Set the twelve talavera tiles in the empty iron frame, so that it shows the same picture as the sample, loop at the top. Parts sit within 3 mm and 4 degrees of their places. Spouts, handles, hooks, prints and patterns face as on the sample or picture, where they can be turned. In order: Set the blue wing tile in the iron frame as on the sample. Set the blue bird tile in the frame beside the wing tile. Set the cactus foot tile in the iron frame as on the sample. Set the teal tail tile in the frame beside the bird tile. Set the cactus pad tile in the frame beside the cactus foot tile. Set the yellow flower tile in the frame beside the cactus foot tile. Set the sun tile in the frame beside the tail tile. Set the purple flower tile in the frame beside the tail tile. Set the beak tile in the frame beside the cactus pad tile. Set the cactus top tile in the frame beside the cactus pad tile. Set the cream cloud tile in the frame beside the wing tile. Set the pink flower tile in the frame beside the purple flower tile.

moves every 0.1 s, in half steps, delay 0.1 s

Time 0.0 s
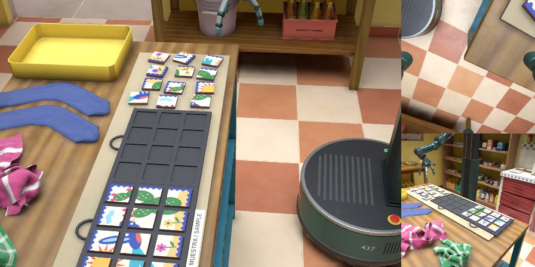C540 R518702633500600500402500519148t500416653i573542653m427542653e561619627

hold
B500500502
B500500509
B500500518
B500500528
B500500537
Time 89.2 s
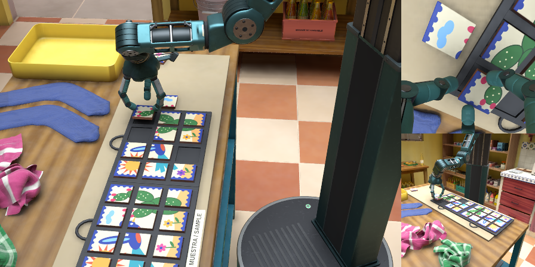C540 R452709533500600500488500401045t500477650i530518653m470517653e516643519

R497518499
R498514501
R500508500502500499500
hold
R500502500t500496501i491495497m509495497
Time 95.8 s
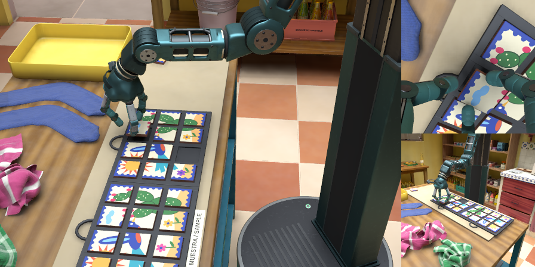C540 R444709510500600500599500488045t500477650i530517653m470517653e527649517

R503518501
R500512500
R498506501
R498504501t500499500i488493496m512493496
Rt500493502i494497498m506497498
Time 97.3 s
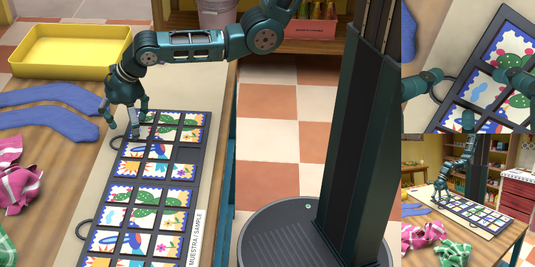C540 R444711511500600500599500488070t500456652i538522652m463521652e527649517

R505472535500510500500
R507480554500514500500
R508490574500518500500
R511498590500522500500
R510500599502524499500
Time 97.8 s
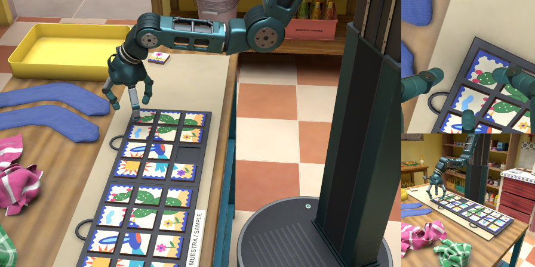C540 R445706525500600500597500476070t500456652i538522652m463522652e528650521

R511500601502526499500
R512500602500526500500
R512500602500526500500
R511500601502526499500
R511500601502526499500
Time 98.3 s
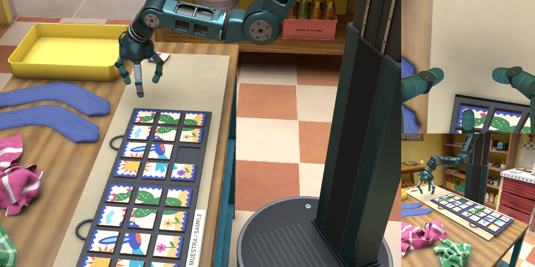C540 R449706552500600499588500453070t500456652i538522652m463522652e529650529

R512500602500524500500
R512500602500524500500
R511498601503526501500
R512502598503526501500
R512506592502522499500
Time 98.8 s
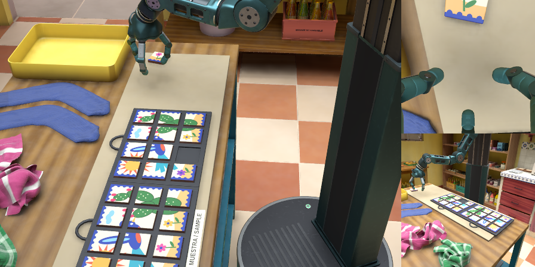C540 R452706580500600500575500434070t500456652i538522652m463522652e525646539

R508512580502520499500
R506516566502516499500
R507516548500512500500
R504512529501508502500
R502508514
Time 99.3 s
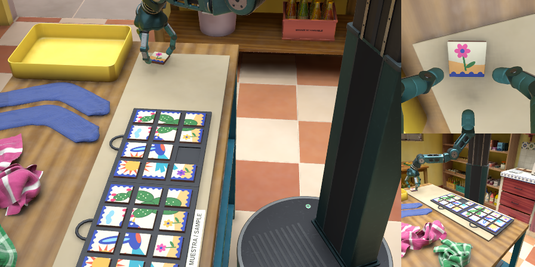C540 R454709598500600499564499423070t500456652i538522652m463522652e520640549

hold
hold
hold
R500510500
R500518500
R500520500
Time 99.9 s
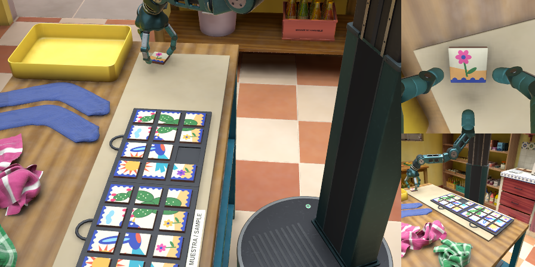C540 R454711599500600500563500422070t500456652i538522652m463522652e520640550

R498516501t500502500i498499500m502499500
R500512500t500508500i493496500m507496500
R500506500t500512500i490494500m510494500
Rt500511500i490494500m510494500
R500500500t500503499i496497499m504497499
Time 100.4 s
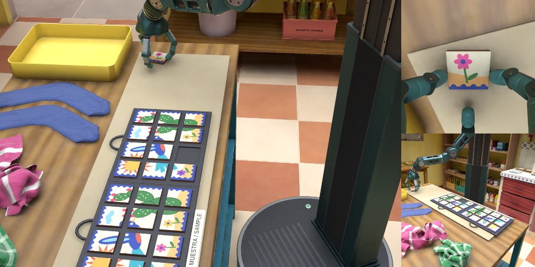C540 R454715599500600500563500422057t500464652i532519653m468518653e518639551

Rt500507498i490494497m509495497
Rt500508498i488493496m509495497
Rt500509498i488493496m508495497
Rt500510497i487492495m505497498
R500498500i487492496
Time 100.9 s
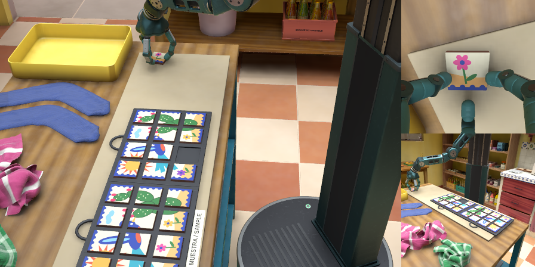C540 R454715599500600500563500422042t500467652i529517653m481511650e519639551

R500490500
R499480498500502500500
R500470496500506500500
R499464489501512502500
R499464483502522504500
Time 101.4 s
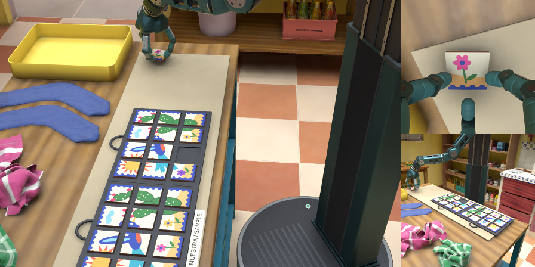C540 R454711599500600500562500421041t500467652i529517653m483510648e520640550

R497474470503536505500
R494484454502552510500
R491490438501568513500
R490494425498582514500
R487494420493588519500
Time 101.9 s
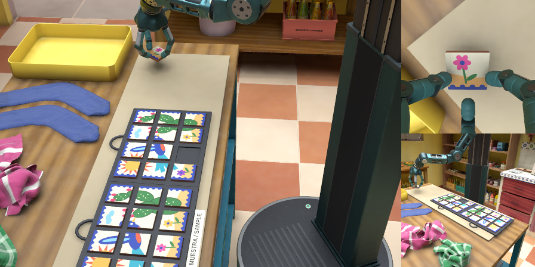C540 R453705589493600503525505403041t500467652i529517653m483510648e521644542

R487494420490590520500
R489494424485590520500
R488492426481590522500
R487492429479590525500
R486492432475588527500
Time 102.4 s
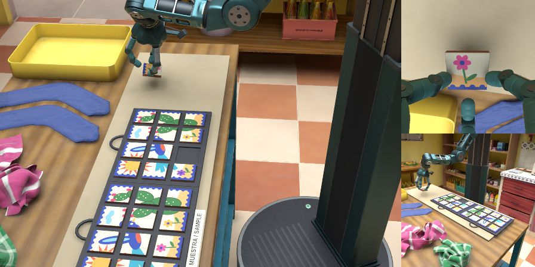C540 R449703568477597506446492416041t500467652i529517653m483510648e517643534

R486492432471586527500
R484492432469584528500
R484494432464584528500
R484494432461584525500
R494496430457582517500
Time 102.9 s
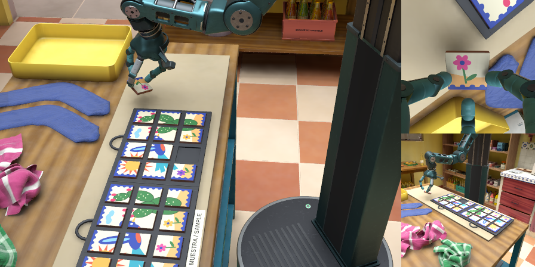C540 R445701550458590509410460486041t500467652i529517653m483510648e518644530

R509498425456582509500
R527504421455582499500
R544506418453582489500
R556508417455580483500
R563508416458578480500
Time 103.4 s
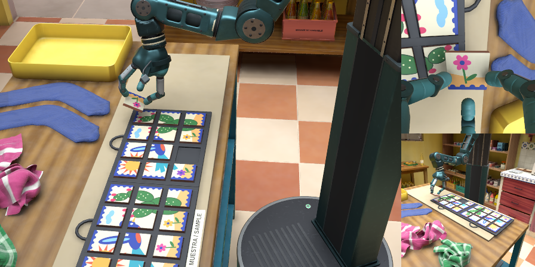C540 R450701530462592508433467566041t500467652i529517653m483510648e525648528

R565508417464576479500
R566508419470578479500
R569508420476576480500
R570508422480574481500
R569510424487572482500
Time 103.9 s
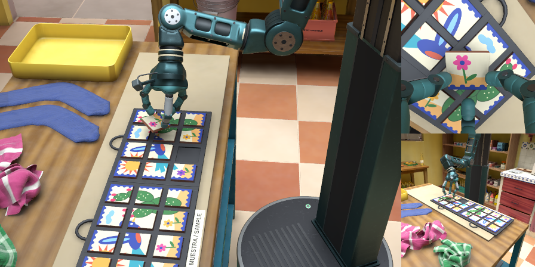C540 R468703508483598500493499600041t500467652i529517653m483510648e543655523

R563512431492568484500
R555514442495560485500
R542516457499548487500
R530516469500536491500
R521514479499524494500
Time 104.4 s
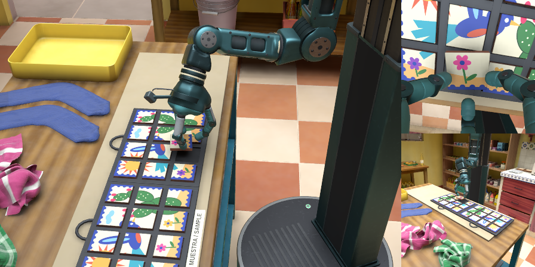C540 R483706492496600499546503589041t500467652i529517653m483510648e559657521

R514510487500514496500
hold
hold
hold
R496508502498500496500
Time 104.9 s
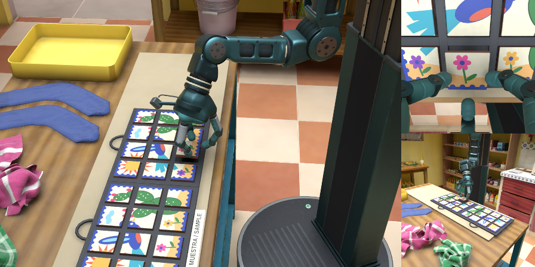C540 R488709488501600500560500580041t500467652i529517653m483510648e561657521

R493516503499500494500
R495518503499500494500
R498514501
R500508500500500500500
R500504500
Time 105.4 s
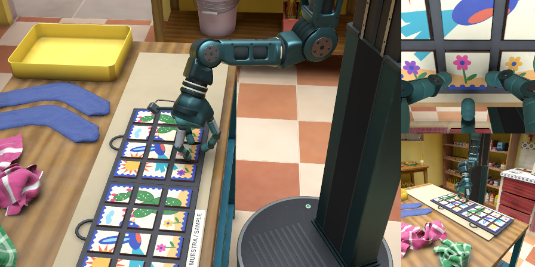C540 R487713488505600499560498580041t500467652i529517653m483510648e558657521

Rt500506499i491495497m496502502
R500502500t500498500i500500499m488507504
Rt500493500i505503499m483510503
Rt500492500i506504500m486508502
hold
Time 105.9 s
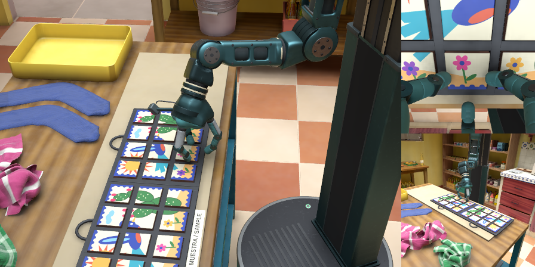C540 R487713488504600499560498580050t500465652i530517652m473515652e558657521

hold
R502488499500500504500t500498500i502501500m497502500
R503474501502500508500t500498500i502501500
R508456512501502506500t500492500i507504500m493504500
R513442527501506502500t500488500i510506500m490506500
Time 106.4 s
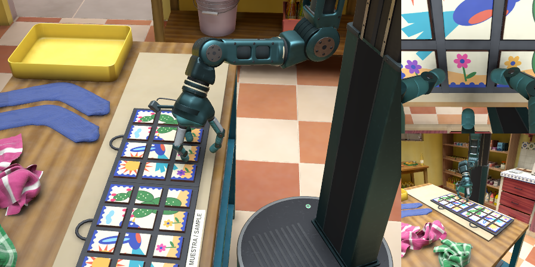C540 R487711488501600500560499580066t500458652i536521653m464521652e560657521

R521434545500512500500
R528432560500518500500t500495500
R530436565500520500500
R529444564502520499500
R525464550502518499500
